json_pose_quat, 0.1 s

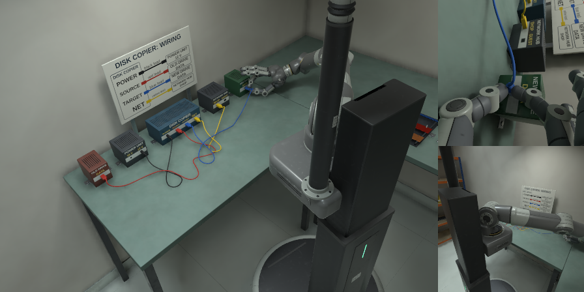R 745 -195 50, 42 84 -35, 34 21 92, 4, tips 0 -17 175, 30 95 176, 0 10 176, -30 95 176. Base. Camera -544 704 1082, 66 -35 -67, -53 -84 -9
{"arm": {"position": [0.745, -0.195, 0.050], "rotation": [0.071, 0.273, 0.774, 0.567], "gripper": 0.004, "thumb": [0.000, -0.017, 0.175], "index": [0.030, 0.095, 0.176], "middle": [0.000, 0.010, 0.176], "ring": [-0.030, 0.095, 0.176]}, "base": [0.000, 0.000, 0.000]}

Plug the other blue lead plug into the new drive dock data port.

{"arm": {"position": [0.753, -0.189, 0.048], "rotation": [0.068, 0.276, 0.776, 0.563], "gripper": 0.000, "thumb": [0.000, 0.001, 0.167], "index": [0.030, 0.094, 0.176], "middle": [0.000, -0.015, 0.164]}}
